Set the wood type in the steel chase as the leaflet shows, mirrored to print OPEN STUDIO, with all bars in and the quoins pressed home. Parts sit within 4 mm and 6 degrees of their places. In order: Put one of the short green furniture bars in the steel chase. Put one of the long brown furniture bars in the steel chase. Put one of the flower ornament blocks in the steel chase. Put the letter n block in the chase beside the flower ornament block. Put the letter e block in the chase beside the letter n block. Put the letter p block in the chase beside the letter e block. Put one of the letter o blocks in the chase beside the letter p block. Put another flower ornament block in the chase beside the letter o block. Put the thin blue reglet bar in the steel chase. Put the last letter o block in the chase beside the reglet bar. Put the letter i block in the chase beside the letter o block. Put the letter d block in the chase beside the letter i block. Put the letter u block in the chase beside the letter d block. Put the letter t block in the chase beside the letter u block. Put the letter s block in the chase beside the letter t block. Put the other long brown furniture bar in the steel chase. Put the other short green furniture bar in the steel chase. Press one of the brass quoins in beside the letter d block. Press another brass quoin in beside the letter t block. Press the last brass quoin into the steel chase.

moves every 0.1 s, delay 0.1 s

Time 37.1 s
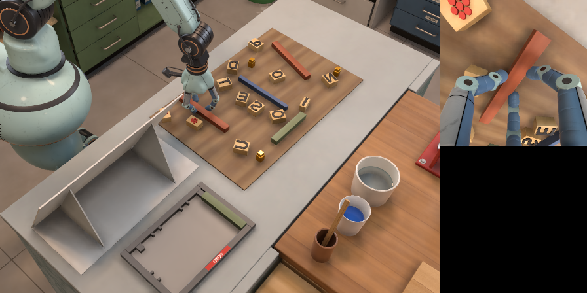C552 R486772506500600500568500573034t500482647i525514646m475514647e435642526

R511471468500509500500
R516482454500515500500
R519492447500520500500
R519497446500524500500
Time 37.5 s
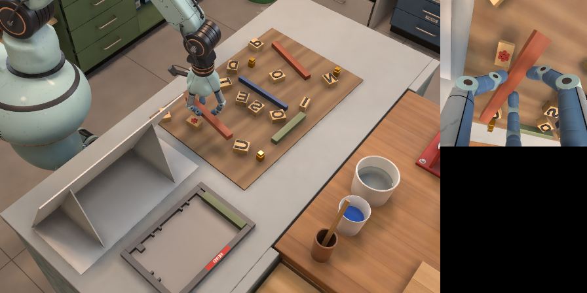C552 R492760490500600500580500561034t500482647i525514646m475514647e432640520

R516500446500526500500
R513501445500528500500
R510501444499529500500
R507501444499529500500
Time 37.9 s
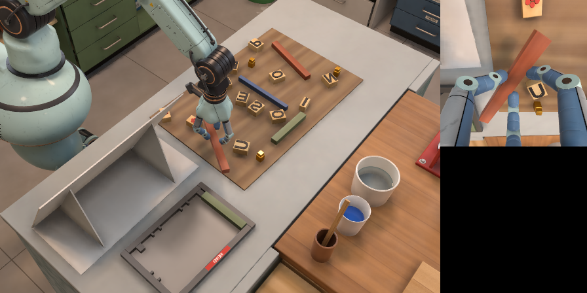C552 R499760466499600501597500524034t500482647i525514646m475514647e437650506

R502501443499531499500
R498501443499531499500
R494500444499529499500
R491500445499528500500
